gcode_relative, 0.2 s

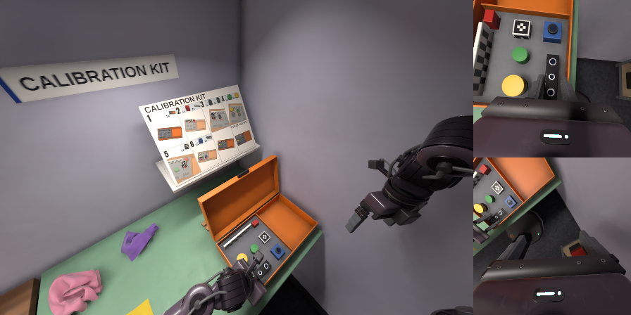R 303 -413 323, 0 0 -100, 0 -100 0, 110. L 297 -116 65, 29 -49 -82, -86 -52 0, 34. Base. Head -9 39. Camera 138 -15 741, 77 -11 -63, -15 -99 0

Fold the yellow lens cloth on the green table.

T2 G91 G1 X-0.1 Y0.2 Z24.0
